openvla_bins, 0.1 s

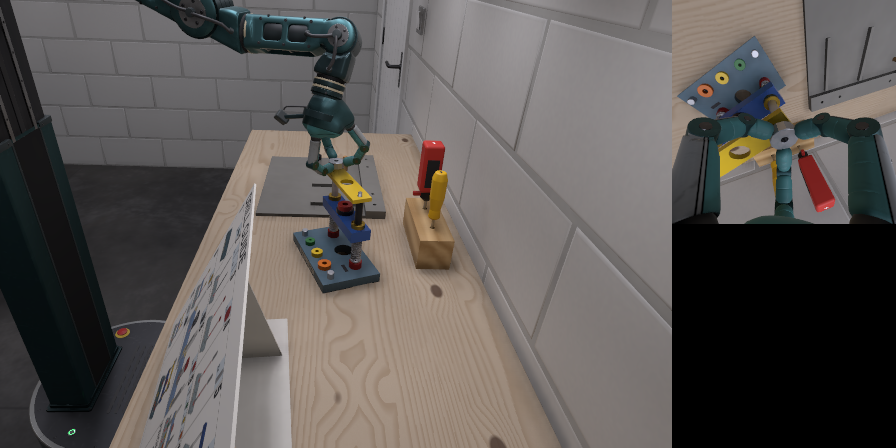R 3 -119 919, 16 72 68, 64 -60 48, 26, tips 0 -21 135, 19 11 135, -18 11 135. Base. Camera 547, 4 -86 -51

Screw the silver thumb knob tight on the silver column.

128 128 128 126 167 151 20 128 128 128 128 128 128 128 128 128 128 128 128
